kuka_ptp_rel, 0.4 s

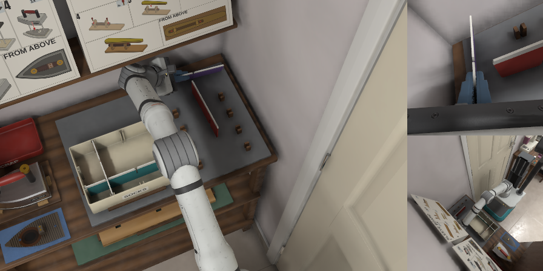R joints 0 54 64 -58 66 -46, 780 -178 67, 13 -78 -62, -93 12 -35, 4. Torso joints 348. Base. Camera -128 170 1505, 42 -19 -89, -41 -91 0

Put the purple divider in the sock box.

PTP_REL {A1 -0.03, A2 -1.09, A3 1.79, A4 -0.73, A5 -1.20, A6 2.06}
GRIP(0.0)
